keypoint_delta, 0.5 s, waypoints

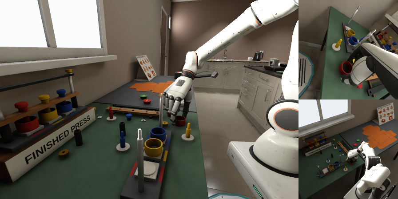R 142 308 621, 0 100 0, -69 0 -72, 41, tips 22 23 177, 21 110 178, 9 62 105, -14 57 94, -31 55 84. Base. Camera 337, 0 33 95, 100 0 0

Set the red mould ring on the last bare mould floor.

R500500500493500493507500508t499508500i500492500m500500500r500500499l500500500
